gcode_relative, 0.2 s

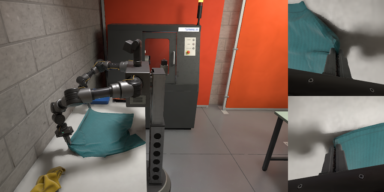R 541 -297 72, -21 0 -98, -98 0 21, 2. L 544 296 71, -21 0 -98, 98 -1 -21, 4. Base. Camera 20 1465 934, -1 -92 -39, -100 1 1

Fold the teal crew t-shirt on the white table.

T1 G91 G1 X1.0 Y0.0 Z-1.5 A-0.1 B-0.4 C-0.2 S0.0
T2 G91 G1 X2.8 Y0.4 Z-2.3 A0.0 B0.0 C0.0 S5.5
